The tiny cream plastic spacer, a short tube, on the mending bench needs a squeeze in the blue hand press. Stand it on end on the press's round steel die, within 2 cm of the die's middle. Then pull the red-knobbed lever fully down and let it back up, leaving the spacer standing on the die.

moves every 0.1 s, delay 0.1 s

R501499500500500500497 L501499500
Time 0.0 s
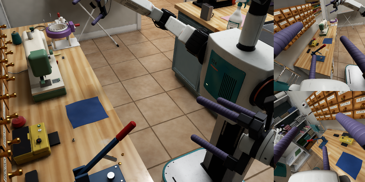C540 R448590495469507405409468527116e545638587 L539596347431507572572503569116e670637308

R501506497502501501500
R502517492505501503490
R502529486508502505500
R501540481511503506494
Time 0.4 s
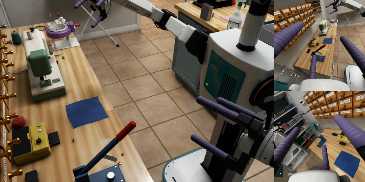C540 R448598492467512407411462526106e547639587 L539596347431507572572502569116e670637308

R501546478513504507500
R501548478514504507493
R501548478514504507500
R501549478514504507493
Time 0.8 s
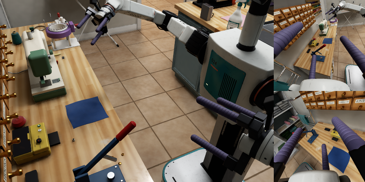C540 R448619482459527413418448522093e549640588 L539596347431507572572502569116e670637308

R501548478514505507500
R501548479514505507493e498493500
R501546480514504507500e494490499
R500543481513504507500
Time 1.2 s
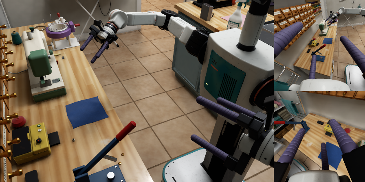C540 R448638473451538422424437516079e549639588 L539596347431507572572502569116e670637308

R500541482512504506494
R501537484511503505500
R501534485510503506500
R501533486510503506493 L502499501
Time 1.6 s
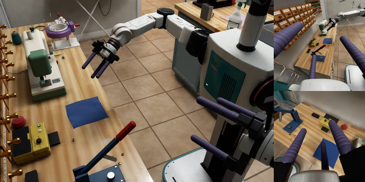C540 R448656465444547432431428507073e544635587 L539596347431507572572502569116e670637308

R501533486510503505500
R500532486510503505493
R500533486510503505500
R500533485510504506500
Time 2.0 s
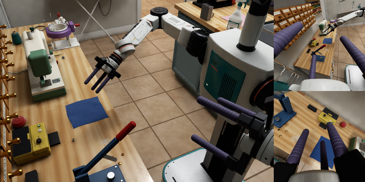C540 R448671458438552441437422499059e535633583 L539596347431507572572502569116e670638308

R500534485510504506494
R499537484511503506500
R497541482512503506496
R493543481511504506500
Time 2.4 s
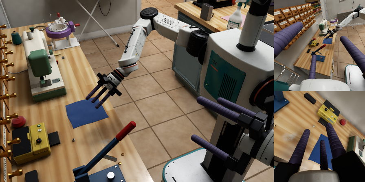C540 R447690450430555455445418487049e516632570 L539596347431507572572502569116e670638308

R489544481509503506500e461509459
R484542482508502505500e466513460
R480540484506502503497e471514461
R478537486504501502500e477512466
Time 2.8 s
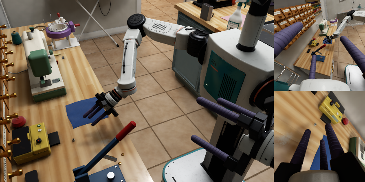C540 R441707442425555463449416480047e504635557 L539596347431507572572502569116e670638308

R477533488e484514473
R480524491 L501499502
R486516495
R493507498
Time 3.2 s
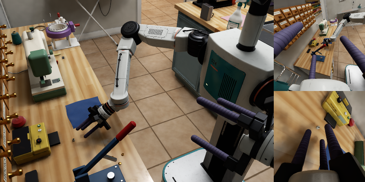C540 R431721436424555465450416478046e496640545 L539596347431507572572502569116e670637308

R498501500
hold
hold
hold
hold
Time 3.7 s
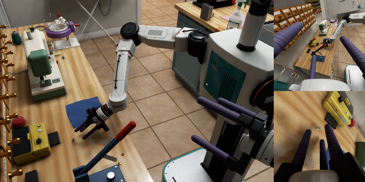C540 R430722436424555465450416478046e495641543 L539596347431507572572502569116e670638308

hold
R501498502
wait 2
R500499501
hold
R497501500500501500482
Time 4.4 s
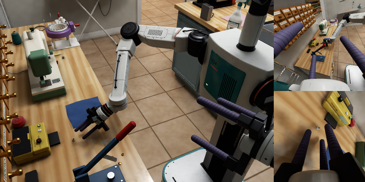C540 R430722436424555465450416478046e495641544 L539596347431507572572502569116e670637308

R490506497
R485511494
R482513493500500501500
R483511494
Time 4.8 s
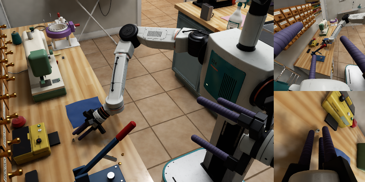C540 R425726434423555466450416478028e494642540 L539596347431507572572502569116e670637308

R487506494
R492502497
hold
hold
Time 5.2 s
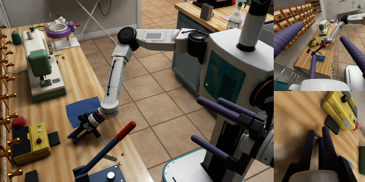C540 R420728432423554466451416478028e492644536 L540596347431507572572502569116e670638308

R499500501500500500486
hold
hold
hold
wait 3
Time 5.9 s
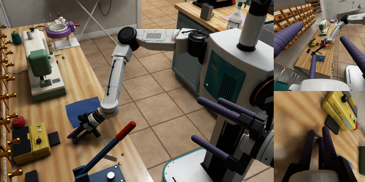C540 R420728432423554466451416478026e492644535 L540596347431507572572502569116e670637308

hold
R501499501
hold
R501499501500500500507
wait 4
R505490498500500500490
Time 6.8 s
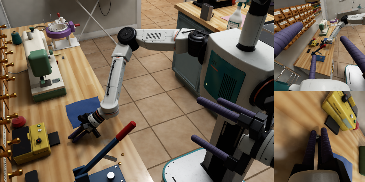C540 R419729432423554466451416478017e492644535 L539596347431507572572502569116e670638308

R511480494
R520475489e499492500
R528477484
R535485479
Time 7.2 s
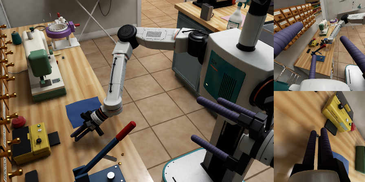C540 R426721428423554466450416478017e492641536 L539596347431507572572502569116e670637308

R540494475
R543498474
R543499474e492506473
R542500471
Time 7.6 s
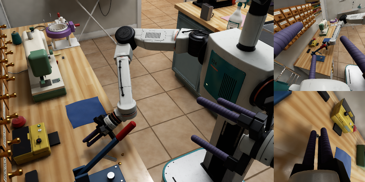C540 R444718417423554466451416478017e489640529 L539596347431507572572502569116e670637308

R539500469
R535500465
R531499462
R527499460e497505453
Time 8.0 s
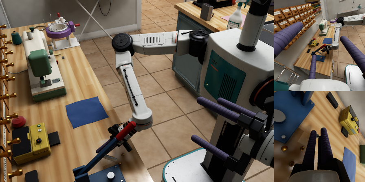C540 R460718402423554466451416478017e485642512 L539596347431507572572502569116e670637308

R523499459e501509453
R520500462
R516501468
R510505481
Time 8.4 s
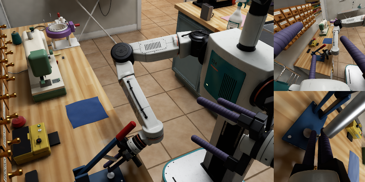C540 R469718384423554466451416478017e485644491 L539596347431507572572502569116e670637308

R504507493
R501505500
hold
hold
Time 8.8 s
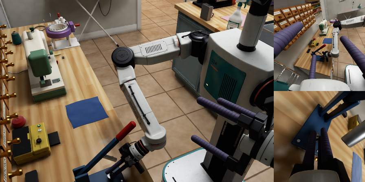C540 R471721380423554466451416478017e486646485 L539596347431507572572502569116e670637308

hold
hold
R500499501
hold
hold
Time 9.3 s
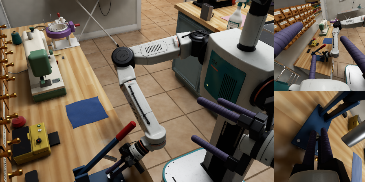C540 R471721380423554466451416478017e486646485 L539596347431507572572502569116e670637308

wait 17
R501499501500499500513
hold
hold
hold
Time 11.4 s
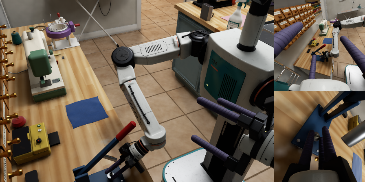C540 R471721380423554466451416477030e486646486 L539596347431507572572502569116e670637308

hold
R507496504
R515491508
R525485513500501498500
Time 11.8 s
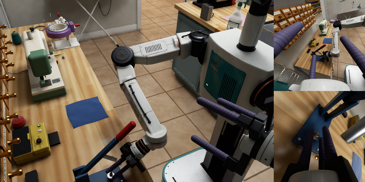C540 R473720381424554465451416477030e486646486 L539596347431507572572502569116e670637308

R533481516501501496500
R538478518502500495500e498484501
R540477520503500495528e499486500
R538474520503500494500e499483501
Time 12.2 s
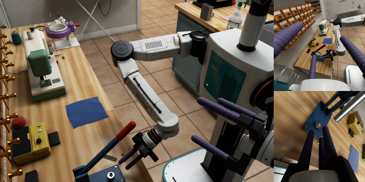C540 R488712388427559466446420476030e485639486 L540596347431507572572502569116e670637308

R536470518503500493500
R531464515504501492500
R526459513505501491500
R520456510505500490500
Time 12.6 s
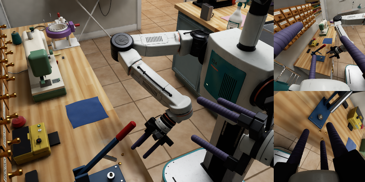C540 R503698395434569469437427472058e485630487 L539596347431507572572502569116e670637308

R515453508505500490500e499482512
R511451507504501490500e501484509
R510452506505501490500
R509451505505500490500
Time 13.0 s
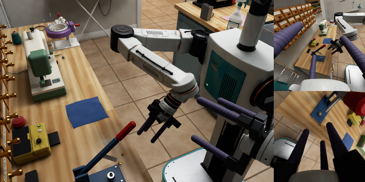C540 R509677398445579474428439468058e485621492 L539596347431507572572502569116e670637308

R509450505505500490500
R506451504505500489500
R501454501505500489500
R488471496504500490500e502494500
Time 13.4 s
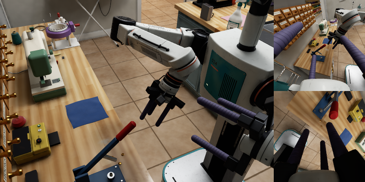C540 R512656399458589481419454463058e486611494 L540596347431507572572502569116e670637308

R475492489503500492500e499507497
R469508487502501495500
R469515487501500498500
R472518488500500499500
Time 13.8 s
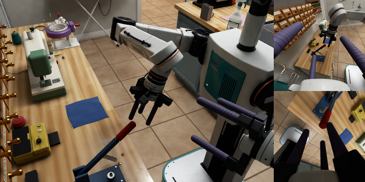C540 R499655394468594486415465461058e486612494 L539596347431507572572502569116e670637308

R474517489500500499500
R478514491
R484510494
R492505498
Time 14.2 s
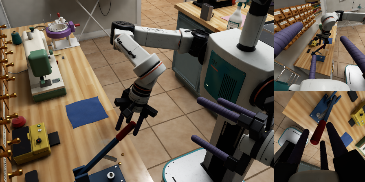C540 R490661389469594486414466461058e485616493 L539596347431507572572502569116e670637308

hold
hold
hold
R500499501500500500472
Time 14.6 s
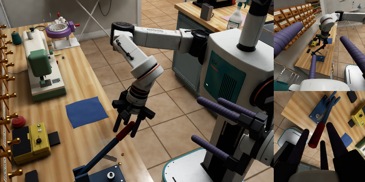C540 R489662389469594486414466461058e485617492 L540596347431507572572502569116e670637308

hold
hold
hold
hold
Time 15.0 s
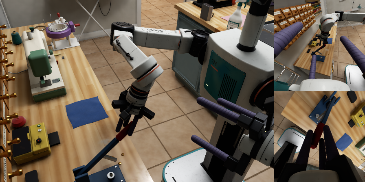C540 R489662389469594486414466461033e485617492 L539596347431507572572502569116e670637308

hold
R501499502500500500468
R504503503499501501500
R509510505498501503500
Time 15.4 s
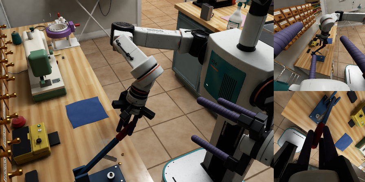C540 R489662389469594486414466461032e485617492 L539596347431507572572502569116e670637308

R515520507498500505500
R518528509497500507500e498518501
R519535509497500508500
R518539509497500508500
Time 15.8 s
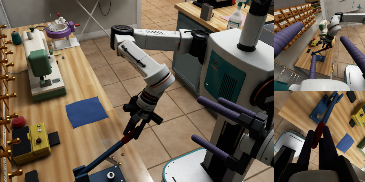C540 R496672392459589481418455464032e484622494 L540596347431507572572503569116e670637308

R515540508497500507500
R512539506497500507500
R509534504497500506500
R506527503498500504500e500515494
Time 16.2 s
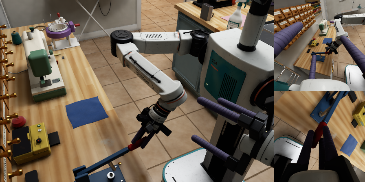C540 R502691394447581476426442467032e484630493 L540596347431507572572502569116e670637308

R504520502499500503500e500514496 Le497501499
R503515502499500502500
R502511501500500501500
R502512501500500500500
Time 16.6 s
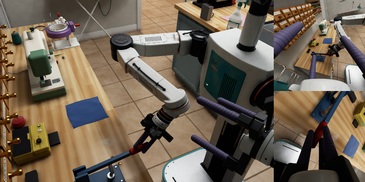C540 R503696395443578474429437469032e484633491 L540596347431507572572503569116e670638308

R502513501
hold
hold
hold
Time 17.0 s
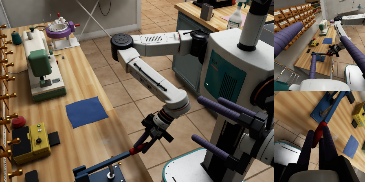C540 R503696395442577473430436469032e484633491 L540596347431507572572503569116e670638308

hold
R501503501502500496500
R500493500503500494500
R498480499504500493500
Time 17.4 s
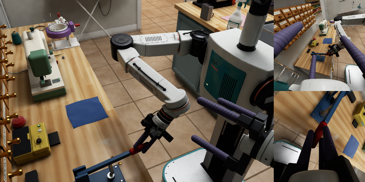C540 R503696395444579475428439468032e484633491 L539596347431507572572502569116e670638308

R495467498503500493500
R491461496503500493500
R488459495503500492500e501486502
R485459493503500491500
